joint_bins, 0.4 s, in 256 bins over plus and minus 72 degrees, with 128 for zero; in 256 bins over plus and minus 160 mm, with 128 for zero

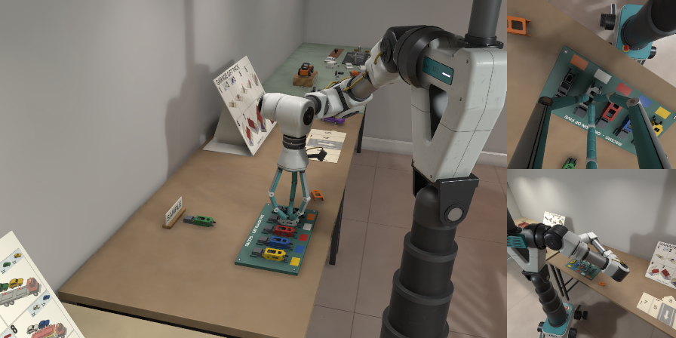R joints -2 57 -13 134 -126 102 158, 277 -255 39, 1 0 -100, 43 90 0, 11, tips 0 -13 199, 9 6 199, -10 6 199. Torso joints 387. Base. Camera 640 972 746, -19 -89 -41, -98 19 3

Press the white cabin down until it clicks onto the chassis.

127 128 128 127 127 127 127 27 128 127 128 130 129 128 126 129 128 128 128 128 128
